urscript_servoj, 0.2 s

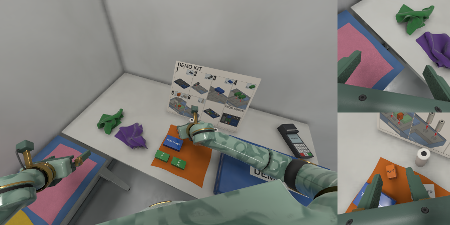R joints 18 35 -50 117 25 -83 77, 443 -160 97, 66 7 -75, 11 -99 1, 42. L joints -19 50 -8 144 36 -84 69, 354 298 178, 67 1 -74, -1 -100 -1, 110. Torso joints 418. Base. Head -12 52. Camera 115 -15 649, 61 -12 -78, -20 -98 0
servoj([0.3177, 0.6110, -0.8744, 2.0358, 0.4361, -1.4563, 1.3432]) # right
rq_move(157) # right
servoj([-0.3319, 0.8786, -0.1413, 2.5063, 0.6266, -1.4574, 1.2046]) # left
rq_move(0) # left
set_torso([0.418])
set_base([0.000, 0.000, 0.0000])
set_head([-0.2011, 0.9001])

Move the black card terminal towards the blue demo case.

servoj([0.2684, 0.7030, -0.8042, 2.1514, 0.5468, -1.5382, 1.3777]) # right
servoj([-0.3312, 0.8777, -0.1427, 2.5059, 0.6260, -1.4585, 1.2046]) # left
set_base([0.000, 0.000, 0.0004])
